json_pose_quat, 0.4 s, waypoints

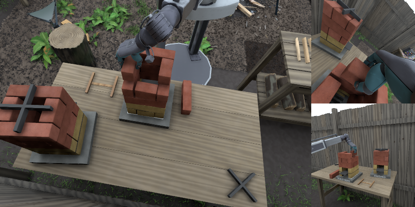R 553 -491 371, -1 1 -100, -34 -94 -1, 45, tips 15 16 122, 21 76 123, 4 76 123, -12 76 119, -28 95 102. Base. Camera 1034 -498 990, -42 12 -90, 18 98 4
{"arm": {"position": [0.553, -0.491, 0.371], "rotation": [0.004, -0.985, 0.172, 0.006], "gripper": 0.045, "thumb": [0.015, 0.016, 0.122], "index": [0.021, 0.076, 0.123], "middle": [0.004, 0.076, 0.123], "ring": [-0.012, 0.076, 0.119], "little": [-0.028, 0.095, 0.102]}, "base": [0.000, 0.000, 0.000]}

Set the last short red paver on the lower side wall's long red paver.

{"arm": {"position": [0.541, -0.488, 0.361], "rotation": [0.008, -0.985, 0.174, -0.002], "gripper": 0.030, "thumb": [0.017, 0.043, 0.114], "index": [0.021, 0.061, 0.121], "middle": [0.004, 0.067, 0.121], "ring": [-0.012, 0.072, 0.118]}}
